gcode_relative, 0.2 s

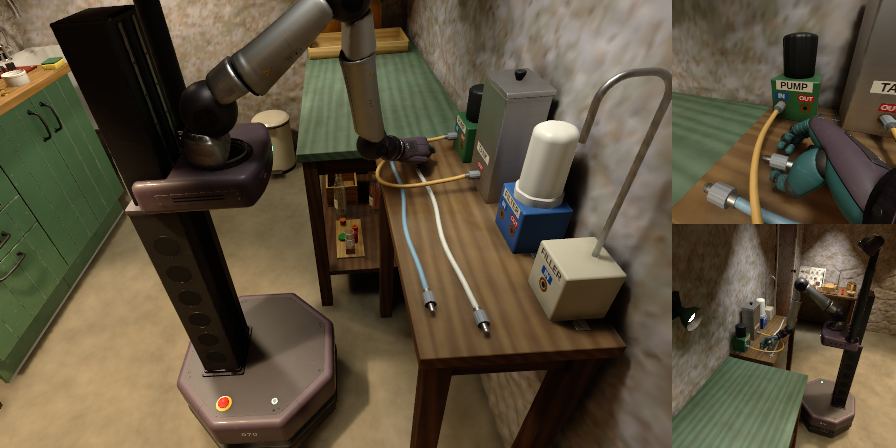R 537 243 818, 12 65 -75, 98 4 19, 33, tips 16 24 124, 24 71 126, 6 72 125, -10 40 66, -22 39 60. Base. Camera 333 -790 1402, -3 78 -62, 100 -2 -7

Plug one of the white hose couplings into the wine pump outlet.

G91 G1 X0.0 Y0.0 Z0.0 A0.0 B0.0 C0.0 S34.4
M100 (thumb) -0.6 -0.9 0.4
